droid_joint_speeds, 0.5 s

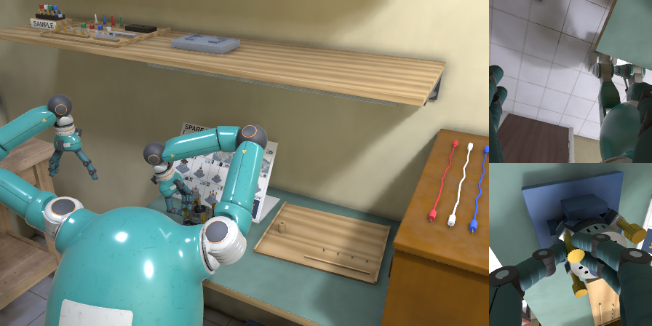R joints 145 40 -84 117 -68 95 -54, 356 -19 979, 18 -26 -95, 91 -32 26, 7, tips 0 -12 144, 12 9 145, -12 16 147. L joints 124 109 -53 122 -51 115 -37, 320 342 1095, 0 0 -100, 0 -100 0, 126, tips 0 75 145, 12 -74 147, -12 -74 147. Torso joints 377. Camera -834 -500 1815, 86 20 -46, 22 -98 0

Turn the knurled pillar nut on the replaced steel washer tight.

[0.21, 0.00, -0.23, -0.02, 0.10, -0.19, 2.10, 1.00, 0.000, 0.000, 0.000, 0.000, 0.000, 0.000, 0.000, 0.000, 0.000, 0.00, 0.00, 0.00, 0.00, 0.00, 0.00, 0.00, 0.00, 0.000, 0.000, 0.000, 0.000, 0.000, 0.000, 0.000, 0.000, 0.000, 0.000]
